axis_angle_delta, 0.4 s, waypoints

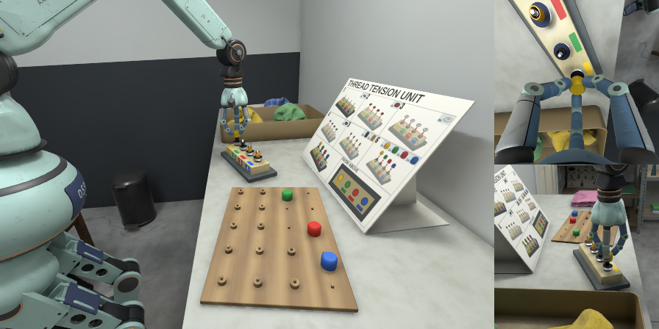R 550 87 866, 0 1 -100, -53 85 0, 21, tips 0 -17 146, 17 9 147, -17 10 147. Camera 237 -686 1118, 37 83 -43, 90 -43 -5

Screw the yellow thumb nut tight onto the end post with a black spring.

position: 0.1 0.0 0.0; rotation: 0.00 0.00 -1.00 54.7; gripper: 0.6; thumb: 0.0 1.1 -0.5; index: -1.9 -0.8 -1.0; middle: 1.7 -0.9 -0.9
